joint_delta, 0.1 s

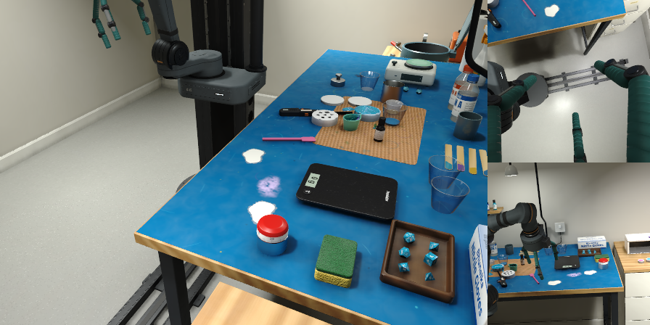R joints 23 -6 0 74 -25 132 4, 478 -25 278, 12 37 -92, 87 41 27, 128. Torso joints 607. Base. Camera 1352 707 543, -78 -33 -53, -39 92 0

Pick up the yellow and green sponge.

R499500503498499501501500 B526498536
